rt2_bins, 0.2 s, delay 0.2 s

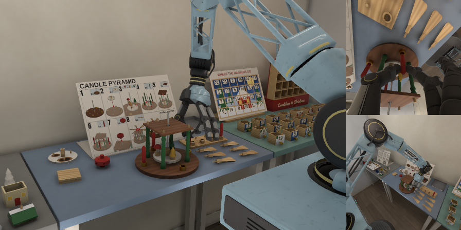R 701 -100 108, -19 29 -94, -92 -39 7, 8, tips 0 -18 176, 30 97 175, 0 13 178, -30 96 176. Camera -199 604 534, 78 -54 -30, -56 -83 3

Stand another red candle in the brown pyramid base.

0 128 127 122 128 128 128 255 128 128 128 128 128 128 128 128 128 128 128 128
